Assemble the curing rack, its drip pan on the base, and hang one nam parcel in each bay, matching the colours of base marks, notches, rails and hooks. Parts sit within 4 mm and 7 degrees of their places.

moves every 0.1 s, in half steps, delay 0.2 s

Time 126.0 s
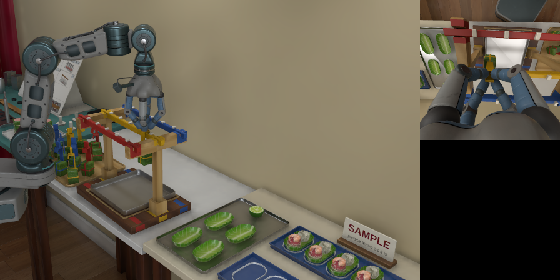C522 R454641620500600500502500600016t500482657i517500657m500517657r484500657e384590614

R500496500i503500500m500502500r496500500
R500480500t500499500m500502500
R499458502
R492434509501508496500m500502500
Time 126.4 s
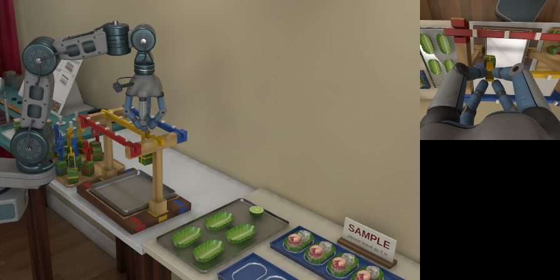C522 R455640620500600500502500600020t500480657i520500657m500519657r480500657e384590614

R482422520501518491500t500499501m500501501
R457432548502528489500m500501501
R434452579505532489500
R420470596507534493500
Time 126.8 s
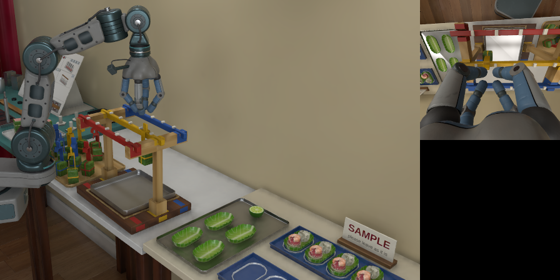C522 R450625625506600501514498599023t500478658i521500657m500521657r479500657e381589617

R415484600509534497500i501500501
R415496600510534499500e428504537
R415498600511536502500
R414500602511534502500
